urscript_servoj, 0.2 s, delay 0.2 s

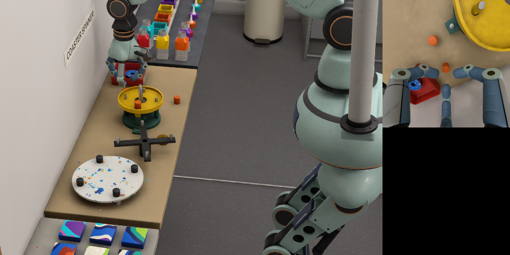R joints -1 50 77 1 46 -39, 593 11 848, 1 1 -100, 77 64 2, 31, tips 0 -24 133, 20 12 132, -21 12 133. Torso joints 291. Base. Camera -41 1542 1840, 22 -79 -57, -96 -28 2
servoj([-0.0130, 0.8736, 1.3371, 0.0151, 0.8019, -0.6864])
rq_move(199)
set_thumb([0.000, -0.024, 0.133])
set_index([0.020, 0.012, 0.132])
set_middle([-0.021, 0.012, 0.133])
set_torso([0.291])
set_base([0.000, 0.000, 0.0000])

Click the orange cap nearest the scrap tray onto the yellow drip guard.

servoj([-0.0140, 0.9218, 1.3192, 0.0040, 0.7749, -0.6691])
set_index([0.021, 0.011, 0.132])
set_middle([-0.021, 0.013, 0.133])
